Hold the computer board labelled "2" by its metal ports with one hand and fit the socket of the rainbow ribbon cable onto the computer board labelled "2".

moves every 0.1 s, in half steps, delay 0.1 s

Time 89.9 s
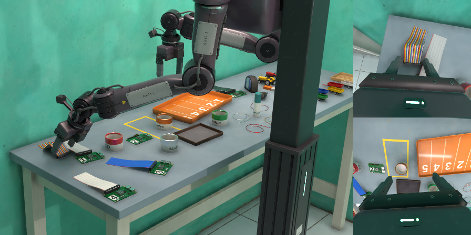C522 R497671766500600500556500583110e583631741 L412709685457584534561500579061e518631651

L503514501
L503510501
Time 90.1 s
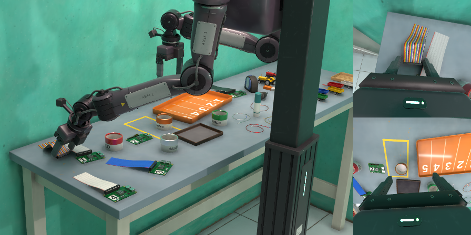C522 R497671766500600500556500583110e583631741 L412711685457584534561500579061e518631651

L502504499
hold
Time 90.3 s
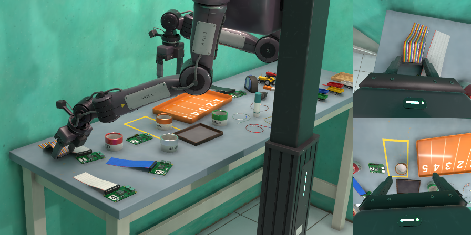C522 R497671766500600500556500583110e583631741 L412712685457584534561500579061e517631651

L502500499
L503500501498500501460
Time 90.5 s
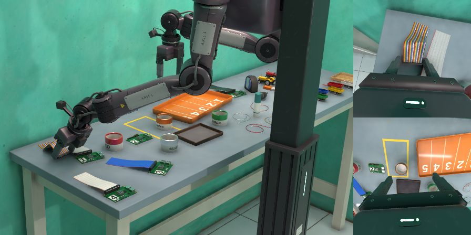C522 R497671766500600500556500583110e583631741 L412712685457584534561500579061e517631651

L503498501498500501460
L502498499500500500460
